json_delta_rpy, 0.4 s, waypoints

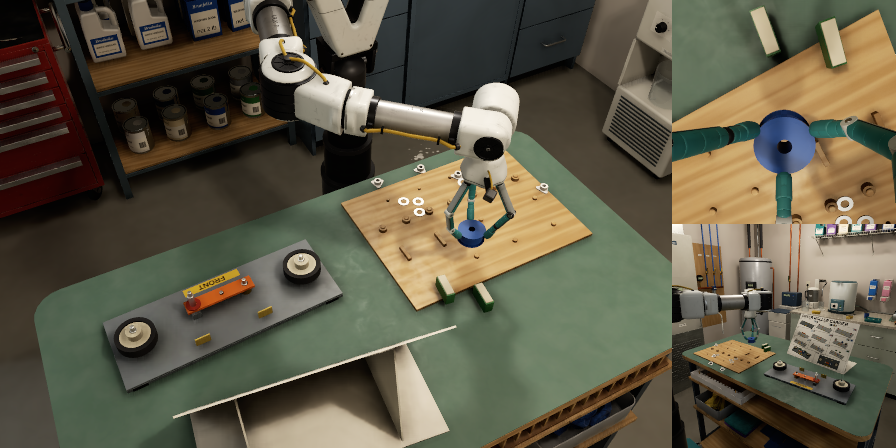R 612 -27 103, 0 0 -100, -85 -52 0, 50, tips 0 -31 199, 28 16 199, -27 16 199. Base. Camera 1289 -651 1066, -62 29 -73, 45 89 -2

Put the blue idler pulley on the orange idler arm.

{"arm": {"position": {"x": -30.9, "y": -108.4, "z": 34.5}, "rotation": {"roll": 0.1, "pitch": 0.3, "yaw": 0.0}, "grip": 0.20, "thumb": {"thumb_x": 0.0, "thumb_y": 11.3, "thumb_z": -2.3}, "index": {"index_x": -17.0, "index_y": -8.0, "index_z": -4.0}, "middle": {"middle_x": 17.0, "middle_y": -8.0, "middle_z": -5.0}}, "base": {"forward": 0.0, "left": -0.2, "turn_left": 0.0}}
